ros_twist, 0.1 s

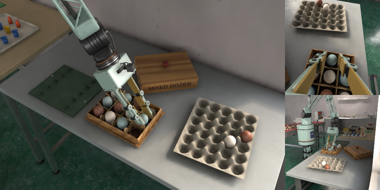R 708 -546 58, 2 -56 -83, -100 -3 0, 45. Base. Camera 128 -903 876, 59 36 -72, 53 -85 1

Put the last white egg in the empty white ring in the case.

twist: {linear: {x: 0.000, y: -0.020, z: 0.090}, angular: {x: 0.00, y: 0.00, z: 0.00}}
gripper: {position: 0.045}
cmd_vel: {linear: {x: 0.000, y: 0.000}, angular: {z: 0.00}}
